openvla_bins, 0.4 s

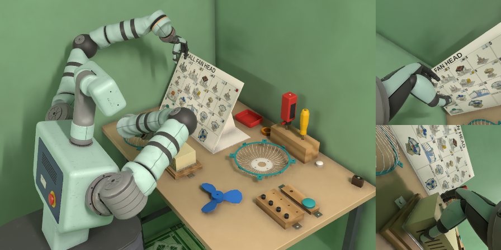R -57 82 1634, 48 78 40, 76 -59 26, 81, tips 12 -11 103, 18 89 104, 3 87 106. L -28 -260 1705, 5 84 53, -61 45 -65, 28, tips 13 -11 104, 12 -68 105, 5 -37 62. Base. Camera 1006, -5 -84 -54

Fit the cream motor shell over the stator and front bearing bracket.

128 129 128 128 128 128 255 128 105 125 128 146 124 129 138 127 128 128 128 128 128 128 90 128 128 128 128 128 128 128 128 128 128 128 128
